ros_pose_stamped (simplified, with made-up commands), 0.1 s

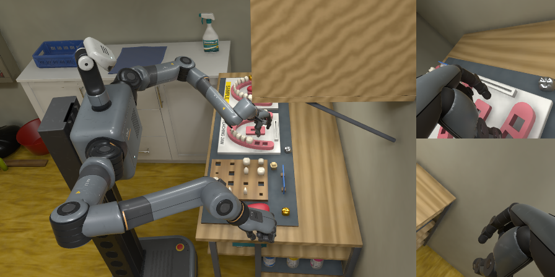R 540 -429 330, 0 -1 -100, 100 -1 0, 13, tips 17 26 123, 25 66 125, 6 44 75, -13 40 67. L 625 245 114, 1 0 -100, -61 -79 0, 31, tips 16 -14 124, 26 -78 125, 6 -44 74, -13 -40 66. Camera 473 -1008 1270, -6 73 -69, 100 -1 -9
right_pose: {position: {x: 0.5397, y: -0.4289, z: 0.3300}, orientation: {x: 0.709, y: 0.705, z: -0.004, w: 0.001}}
right_gripper: {position: 0.0127}
right_thumb: {thumb_x: 0.0166, thumb_y: 0.0260, thumb_z: 0.1233}
right_index: {index_x: 0.0253, index_y: 0.0665, index_z: 0.1252}
right_middle: {middle_x: 0.0056, middle_y: 0.0439, middle_z: 0.0747}
right_ring: {ring_x: -0.0131, ring_y: 0.0404, ring_z: 0.0668}
left_pose: {position: {x: 0.6253, y: 0.2446, z: 0.1139}, orientation: {x: -0.947, y: 0.323, z: -0.003, w: 0.001}}
left_gripper: {position: 0.0310}
left_thumb: {thumb_x: 0.0165, thumb_y: -0.0136, thumb_z: 0.1235}
left_index: {index_x: 0.0264, index_y: -0.0782, index_z: 0.1247}
left_middle: {middle_x: 0.0056, middle_y: -0.0441, middle_z: 0.0745}
left_ring: {ring_x: -0.0131, ring_y: -0.0401, ring_z: 0.0660}

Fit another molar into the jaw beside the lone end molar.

right_pose: {position: {x: 0.5397, y: -0.4291, z: 0.3301}, orientation: {x: 0.709, y: 0.705, z: -0.005, w: 0.001}}
right_gripper: {position: 0.0130}
right_thumb: {thumb_x: 0.0168, thumb_y: 0.0253, thumb_z: 0.1234}
right_index: {index_x: 0.0254, index_y: 0.0665, index_z: 0.1252}
right_middle: {middle_x: 0.0056, middle_y: 0.0432, middle_z: 0.0743}
right_ring: {ring_x: -0.0131, ring_y: 0.0404, ring_z: 0.0669}
left_pose: {position: {x: 0.6166, y: 0.1834, z: 0.1130}, orientation: {x: -0.892, y: 0.452, z: -0.004, w: -0.003}}
left_gripper: {position: 0.0309}
left_thumb: {thumb_x: 0.0166, thumb_y: -0.0133, thumb_z: 0.1235}
left_index: {index_x: 0.0265, index_y: -0.0780, index_z: 0.1247}
left_middle: {middle_x: 0.0056, middle_y: -0.0440, middle_z: 0.0741}
left_ring: {ring_x: -0.0133, ring_y: -0.0400, ring_z: 0.0660}
